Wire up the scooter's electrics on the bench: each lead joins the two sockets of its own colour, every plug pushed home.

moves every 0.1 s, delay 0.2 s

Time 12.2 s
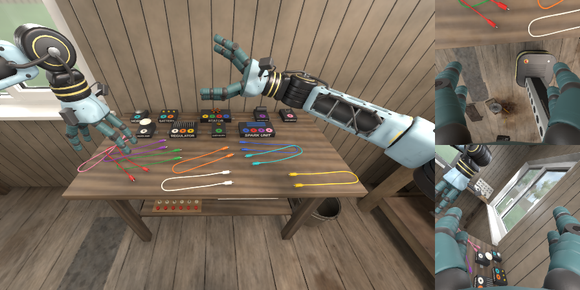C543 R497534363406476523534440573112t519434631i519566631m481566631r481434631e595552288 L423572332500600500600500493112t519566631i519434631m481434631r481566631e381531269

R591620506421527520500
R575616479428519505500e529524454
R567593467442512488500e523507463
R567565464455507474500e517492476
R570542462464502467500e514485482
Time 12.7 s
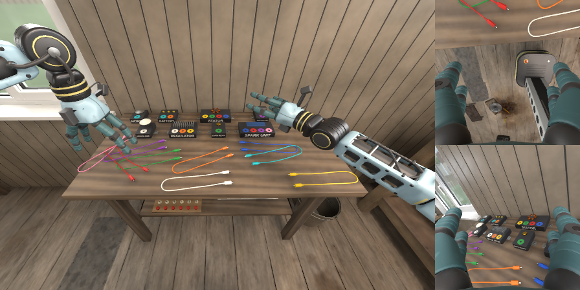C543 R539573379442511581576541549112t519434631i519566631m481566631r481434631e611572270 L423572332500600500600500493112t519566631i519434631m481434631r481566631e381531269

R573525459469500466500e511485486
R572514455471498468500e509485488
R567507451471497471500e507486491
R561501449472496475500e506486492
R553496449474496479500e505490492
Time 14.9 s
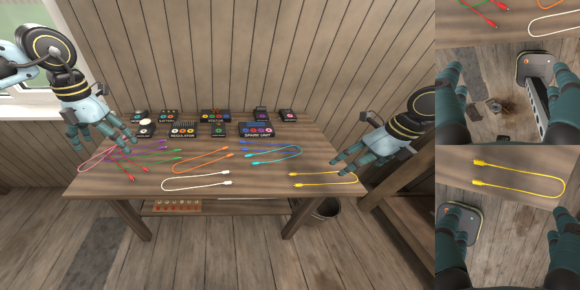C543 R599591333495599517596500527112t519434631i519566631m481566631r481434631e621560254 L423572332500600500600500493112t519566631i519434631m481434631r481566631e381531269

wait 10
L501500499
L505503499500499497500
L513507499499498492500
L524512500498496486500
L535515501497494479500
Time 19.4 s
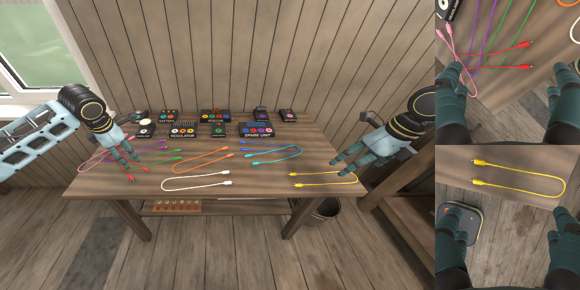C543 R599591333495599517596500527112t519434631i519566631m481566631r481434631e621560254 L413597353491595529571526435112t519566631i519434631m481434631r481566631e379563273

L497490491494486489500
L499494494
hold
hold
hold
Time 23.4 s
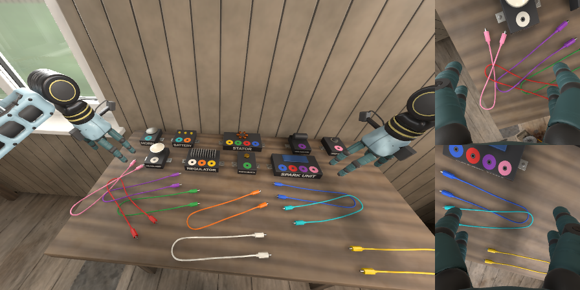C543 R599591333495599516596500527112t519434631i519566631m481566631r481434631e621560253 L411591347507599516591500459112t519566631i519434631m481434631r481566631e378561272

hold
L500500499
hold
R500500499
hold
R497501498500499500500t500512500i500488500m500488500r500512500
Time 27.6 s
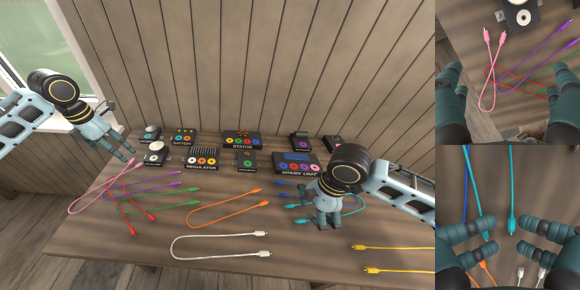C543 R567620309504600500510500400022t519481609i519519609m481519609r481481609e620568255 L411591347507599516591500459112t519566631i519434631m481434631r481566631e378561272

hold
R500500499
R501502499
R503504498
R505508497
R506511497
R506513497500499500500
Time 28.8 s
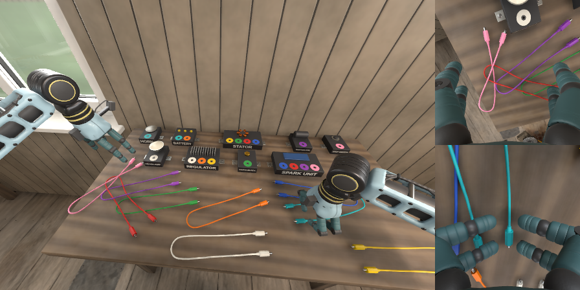C543 R569626308503600500510500401022t519481609i519519609m481519609r481481609e620568253 L411591347507599516591500459112t519566631i519434631m481434631r481566631e378561272

R501510499
R500507499
hold
hold
hold
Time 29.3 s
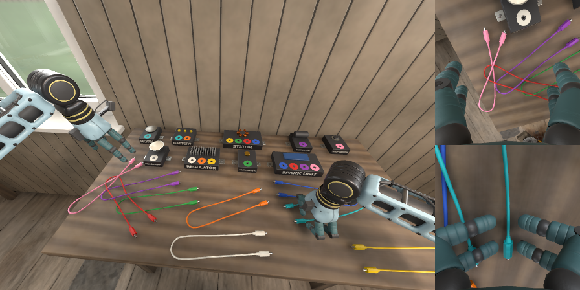C543 R570632308503600500510500401022t519481609i519519609m481519609r481481609e620569252 L411591347507599516591500459112t519566631i519434631m481434631r481566631e378561272

R500502499
R500504499
hold
hold
hold
hold
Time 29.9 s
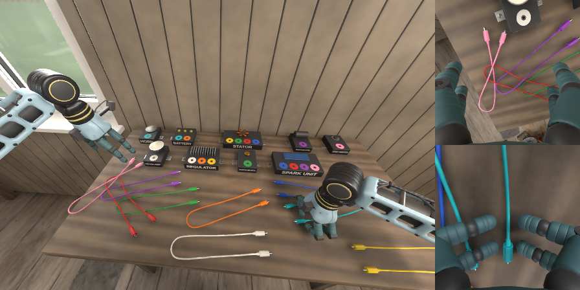C543 R570633308503600500510500401022t519481609i519519609m481519609r481481609e620570252 L411591347507599516591500459112t519566631i519434631m481434631r481566631e378561272

R500502499
R500504499
hold
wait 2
R500500499m500501501
R500498499r500500501
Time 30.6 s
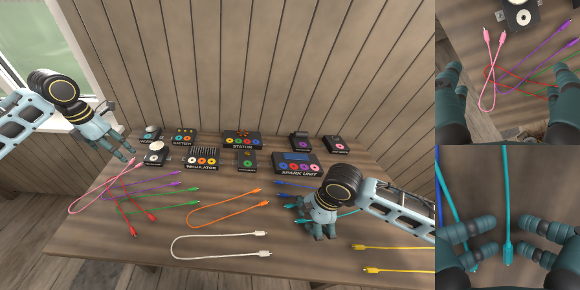C543 R570634308503600501510500401022t519481609i519519609m481519608r481481608e620570252 L411591348507598516591500459112t519566631i519434631m481434631r481566631e378561272

R498498499
R496499498m500501501
R497502498
R498506498
hold
Rm500500501
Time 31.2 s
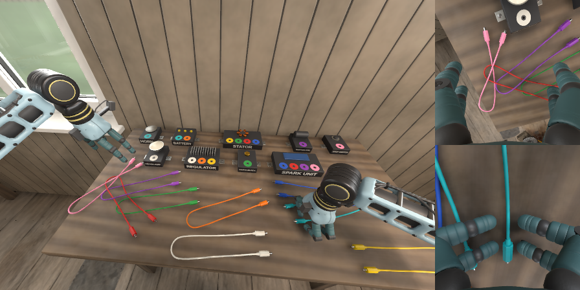C543 R569634308503600501510500401022t519481609i519519609m481519609r481481609e620570253 L411591347507598516591500459112t519566631i519434631m481434631r481566631e378561272

R500505499r500499501
hold
Rr500499502
Rm500501502
Rt500505501i500496501m500497502r500504502
Rt500505500r500504501
Rt500505500i500495500m500496501
Rt500505500i500495500m500496501r500504501
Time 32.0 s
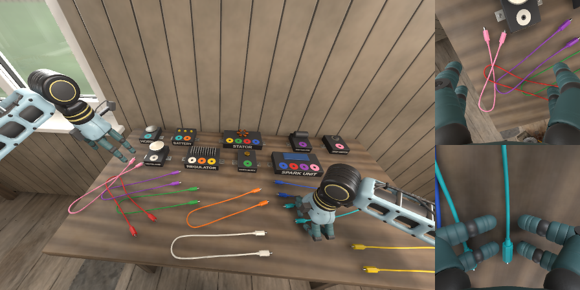C543 R568634308503600501510500401021t519481609i519518609m481518608r481482608e620571253 L411591348507598516591500459112t519566631i519434631m481434631r481566631e379562273

Rt500505500i500495500r500504501
Ri500496501m500497502
Rt500504501i500496501m500502502r500498502
Rt500504501i500496501
Rt500505500i500495500
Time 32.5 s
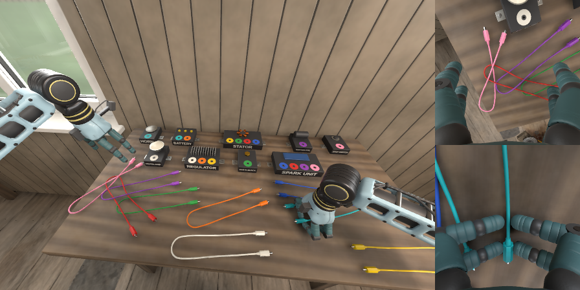C543 R568634308503600501510500401005t519490609i519511608m481514607r481487608e620571253 L411591348507598516591500459112t519566631i519434631m481434631r481566631e379562273

Rt500505500i500495500
Rt500505500
Rt500503497i500495496m500495498r500505498
Rt500509491i500485487m500485490r500515489
Rt500514485i500478477m500478480r500522480
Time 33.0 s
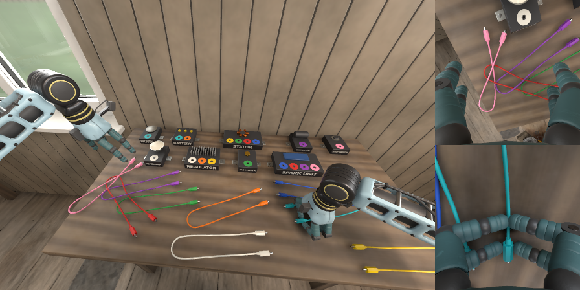C543 R568634308503600501510500401000t519494610i519508609m481514608r481487608e620571253 L411591348507598516591500459112t519566631i519434631m481434631r481566631e379562273

Rt500515485i500477475m500478479r500522479
hold
Ri500479477m500479481
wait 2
R501495499
R501485499500501500500
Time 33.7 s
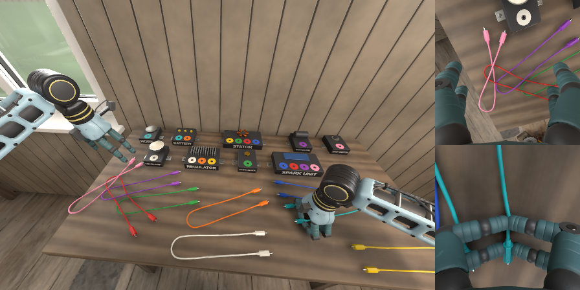C543 R568634308503600501510500401000t519495607i519506607m481511606r481490606e620571253 L411591348507598516591500459112t519566631i519434631m481434631r481566631e379562273

R501471499501504501500m500479480
R502459499502509502500
R504451499503519505500
R506448499504530508500
R507449499505538511500
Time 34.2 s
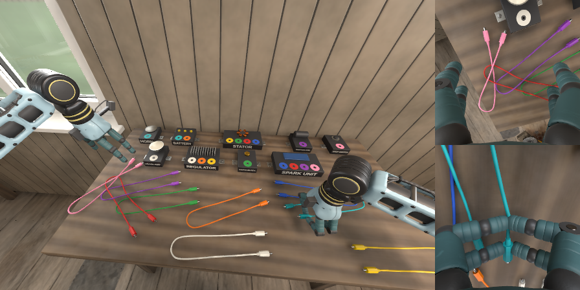C543 R568624308502600502503502400000t519495607i519506607m481511607r481489607e621568252 L411591347507599516591500459112t519566631i519434631m481434631r481566631e378561272

R508452499505543513500
R507456499503544515500
R507458500502545517500
R506460501500545518500
R505460502499545519500
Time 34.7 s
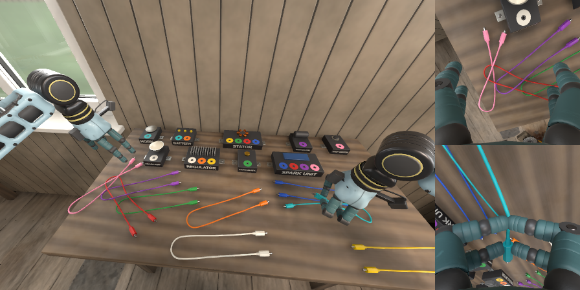C543 R571603308488599512447503415000t519495607i519505607m481511607r481489607e624559242 L411591348507599516591500459112t519566631i519434631m481434631r481566631e378561272

R504459503498544520500
R503459503496544521500
R503458503494543522500
R502458504493543523500
R501457505492542523500
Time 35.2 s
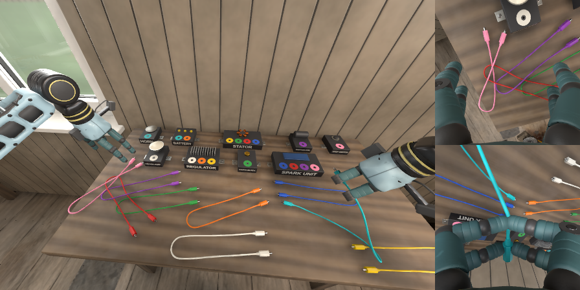C543 R573585310471593523408480467000t519496607i519505607m481511607r481489607e625552232 L411591348507599516591500459112t519566631i519434631m481434631r481566631e378562272

R501457505490542524500
R501457506488541525500
R500456506486540526500
R500456506485539526500
R500456507484539526500
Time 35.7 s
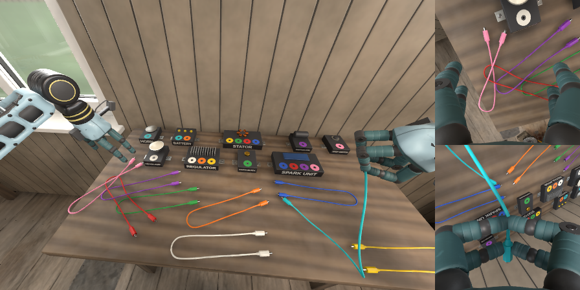C543 R573567312458584533420448530000t519496607i519505607m481511607r481489607e625549229 L411591348507599516591500459112t519566631i519434631m481434631r481566631e378562272

R501456507483538527500
R501456508481538527500
R502456507480537528500
R503457508479536529500e498499521 Le500501501
R505457508478535529500
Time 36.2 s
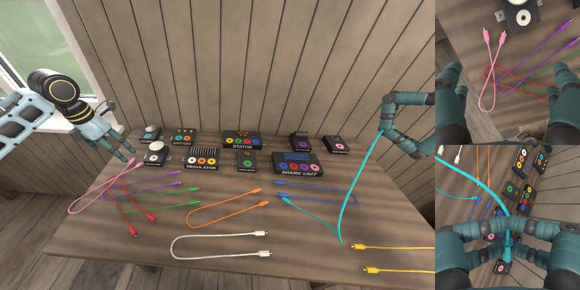C543 R573547316447575540476442578000t519496607i519505607m481511607r481489607e625551236 L411591348507598516591500459112t519566631i519434631m481434631r481566631e378562272

R506457508478534530500
R506457507477533530500
R506458508476532531500
R504459507474530531500
R501460505472528532500
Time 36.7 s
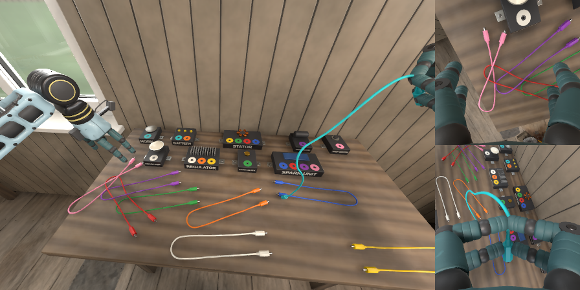C543 R575528320439564546540475588000t519496607i519505607m481511607r481489607e624550245 L411591348507598516591500459112t519566631i519434631m481434631r481566631e378562272

R491462501470525532500
R478465496469520530500
R459474489472509523500t500514487
R442483483477498516500e489490523
R431492479483489510500e488493524
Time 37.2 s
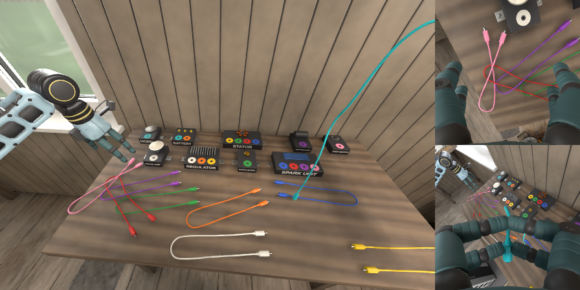C543 R571511321428554544567536564000t519496607i519505607m481511607r481489607e620546255 L411591347507599516591500459112t519566631i519434631m481434631r481566631e378562272

R427497477487484506500e486494526
R426501476489482504500
R426502475490481503500
R427502475490480502500
R428502475489480501500
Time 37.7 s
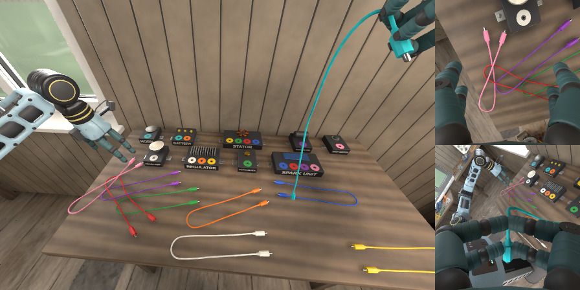C543 R542509312417553517551559562000t519496607i519505607m481511607r481489607e615542266 L411591347507599516591500459112t519566631i519434631m481434631r481566631e378562272

R432501476489481500500
R437501478490482501500
R446501481492484501500e468494526
R456501484493487502500
R469501488495491502500
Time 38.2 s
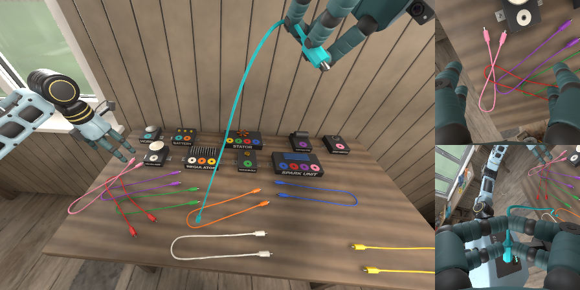C543 R512509301416553486533570564000t519496607i519505607m481511607r481489607e601539281 L411591347507599516591500459112t519566631i519434631m481434631r481566631e379562272

R480500491496494502500
hold
R497500497
hold
hold
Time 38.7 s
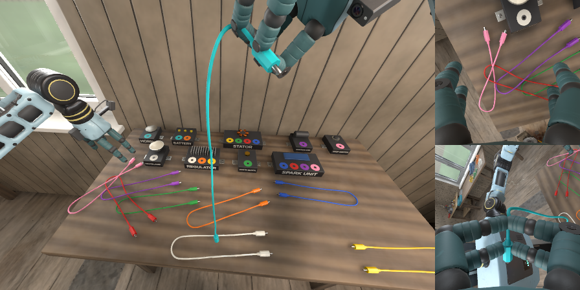C543 R501509297418550473525574562000t519496607i519505607m481511607r481489607e593537288 L411591347507598516591500459112t519566631i519434631m481434631r481566631e379561272

hold
hold
hold
R502499499
hold
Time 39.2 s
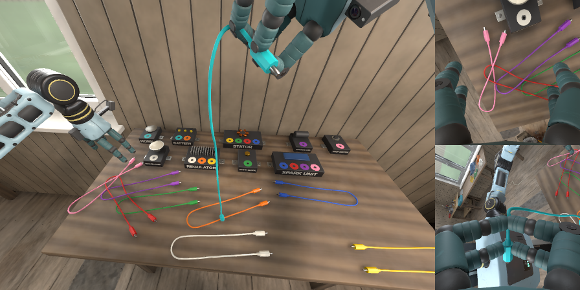C543 R501509297418550473525575562000t519496607i519505607m481511607r481489607e592537288 L411591347507598516591500459112t519566631i519434631m481434631r481566631e378561272

hold
hold
hold
hold
hold
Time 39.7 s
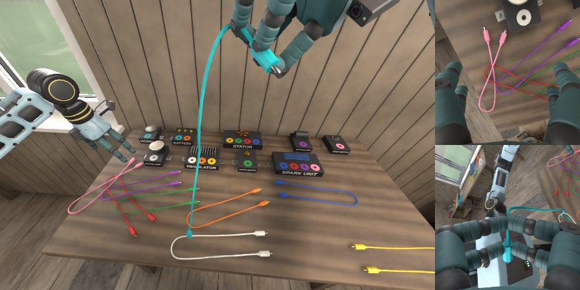C543 R501509297418550473525575562000t519496607i519505607m481511607r481489607e593537288 L411591347507598516591500459112t519566631i519434631m481434631r481566631e378561272

B500505500
B500514500
R499500499 B501525500
B501535499
B501543499
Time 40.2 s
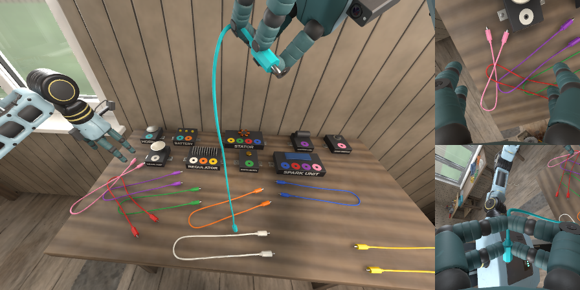C543 R501509297418549473524575562000t519496607i519505607m481511607r481489607e592537288 L411591347506599516591501459112t519566631i519434631m481434631r481566631e378561272

B501550499
B501555500
B501559500
B501560499
B502560499
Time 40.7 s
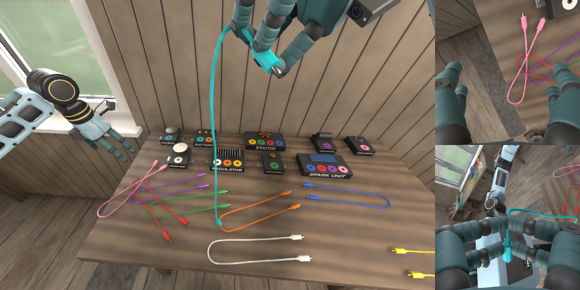C543 R501509297418550473525575562000t519496607i519505607m481511607r481489607e595537287 L411591347507599516591500459112t519566631i519434631m481434631r481566631e381561272

B502559499
B501555499
B501550499
B501543500
B501535500
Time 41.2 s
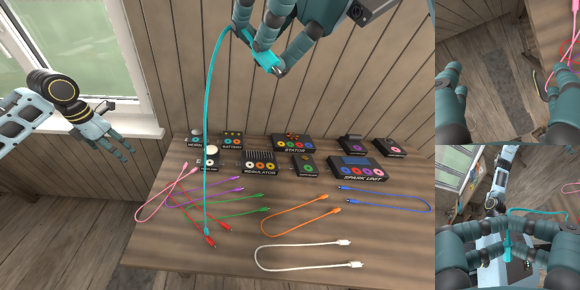C543 R501509297418550473525575562000t519496607i519505607m481511607r481489607e596537287 L412591347507599516591500459112t519566631i519434631m481434631r481566631e382561272

B500525500
B500516500
hold
hold
hold
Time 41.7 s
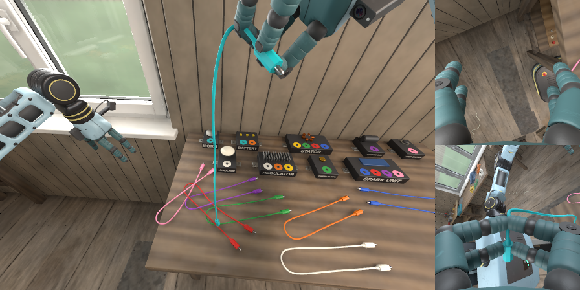C543 R502509297418550473525575562000t519496607i519505607m481511607r481489607e594538287 L412591347507598516591500459112t519566631i519434631m481434631r481566631e380562272

hold
hold
hold
hold
hold
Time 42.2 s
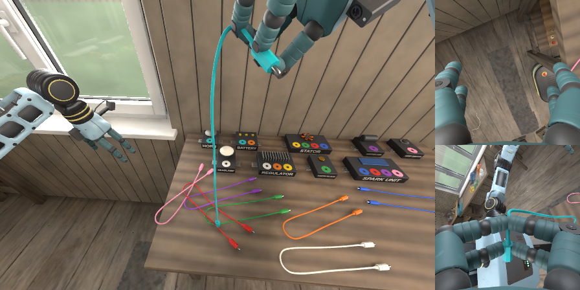C543 R501509297418550473525575562000t519496607i519505607m481511607r481489607e593537288 L411591347507599516591500459112t519566631i519434631m481434631r481566631e378561272

hold
R502505504
R503512511
R505523523502501500500
R507533534504503499500
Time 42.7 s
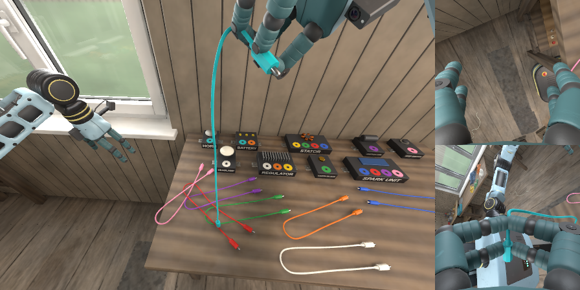C543 R501510298418550473525575562000t519496607i519505607m481511607r481489607e593538288 L411591347507598516591500459112t519566631i519434631m481434631r481566631e378561272

R509542544508505498500
R510548549511507497500
R511550551514509497500
R511551552516511497500
R511549551517512497500e513518492
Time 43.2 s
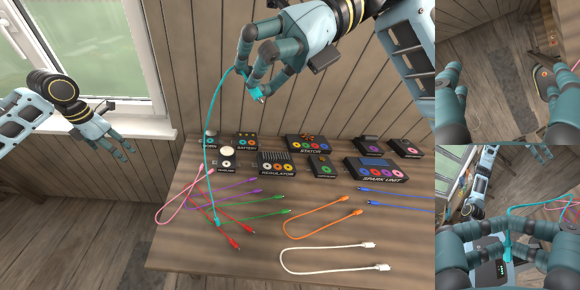C543 R504526315417553482530568567000t519496607i519505607m481511607r481489607e594545288 L411591347507598516591500459112t519566631i519434631m481434631r481566631e378561272

R511549551518513498500
R511548550520514498500
R511548550520514498500
R511546550521514498500
R511546549521514499500
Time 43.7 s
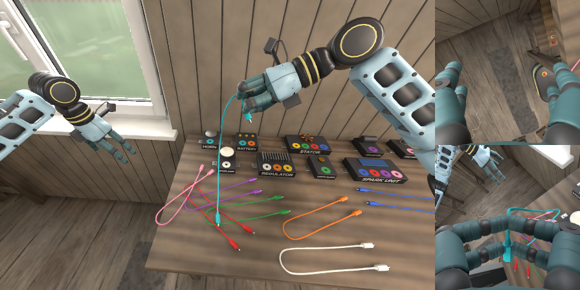C543 R508549339418557511544549575000t519496607i519505607m481511607r481489607e599555285 L411592347507599516591500459112t519566631i519434631m481434631r481566631e378562272

R511546549521514500500
R511547548521514501500e504523493
R511547548521514501500
R511547549521513501500
R511547550520513502500
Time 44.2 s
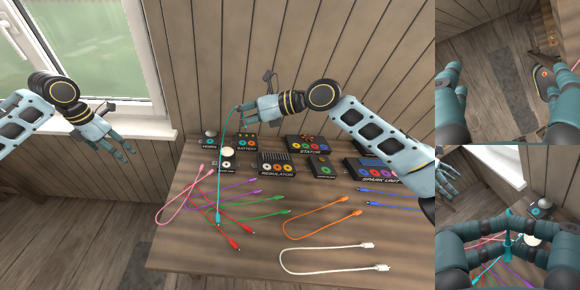C543 R512569362424549543560526576000t519496607i519505607m481511607r481489607e601564282 L411592347507598516591500459112t519566631i519434631m481434631r481566631e378561272

R510548550519512502500
R511550550518511502500
R510551549517510502500
R510549547514508502500
R510545542510507501500
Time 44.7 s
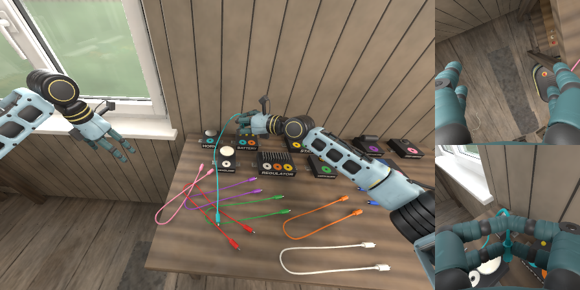C543 R516590384432532566571507570000t519496607i519505607m481511607r481489607e596576283 L411591347507598516591500459112t519566631i519434631m481434631r481566631e378561272

R508536533506505501500
R505526522
R502514511
R501505504
hold
